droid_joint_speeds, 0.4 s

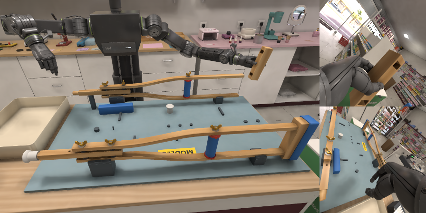R joints 110 72 -100 117 100 -59 1, 472 -229 265, 0 0 -100, 71 70 0, 9, tips 12 24 104, 13 54 105, 6 36 63, -8 34 56, -18 33 50. L joints 146 134 -128 89 34 -7 110, 380 726 227, 100 -1 1, -1 -100 0, 31, tips 19 -17 104, 20 -61 106, 5 -59 105, -8 -36 47, -18 -35 43. Torso joints 789. Base. Camera 1203 166 551, -83 5 -55, 7 100 -1

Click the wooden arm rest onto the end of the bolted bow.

[0.00, 0.00, 0.00, 0.00, 0.00, 0.00, 0.00, 0.89, 0.000, 0.000, 0.000, 0.000, 0.000, 0.000, 0.000, 0.000, 0.000, 0.000, 0.000, 0.000, 0.000, 0.000, 0.000, 0.25, 0.11, -0.44, -0.50, -0.03, 0.54, -0.13, 0.81, 0.000, -0.020, -0.023, -0.002, 0.014, -0.010, 0.001, 0.010, -0.004, 0.000, 0.000, 0.000, 0.000, 0.000, 0.000, 0.000, 0.000, 0.000, 0.000]
